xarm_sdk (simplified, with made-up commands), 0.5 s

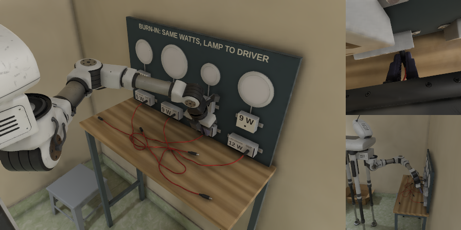R 813 -97 63, 42 -1 -91, -1 -100 0, 10. Base. Camera 117 -538 680, 63 55 -55, 66 -75 0
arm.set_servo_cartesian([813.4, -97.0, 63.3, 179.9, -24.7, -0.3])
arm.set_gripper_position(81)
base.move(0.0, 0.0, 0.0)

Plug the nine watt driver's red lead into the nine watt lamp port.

arm.set_servo_cartesian([808.8, -93.1, 68.3, 179.8, -24.8, -0.3])
arm.set_gripper_position(236)
